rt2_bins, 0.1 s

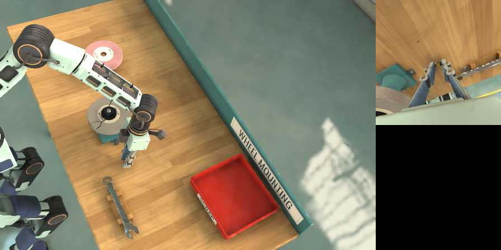R 426 -284 34, -23 1 -97, -25 -97 5, 20. Camera 108 -882 1324, 38 40 -83, 84 -53 13

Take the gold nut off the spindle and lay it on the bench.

0 129 128 128 133 147 135 255
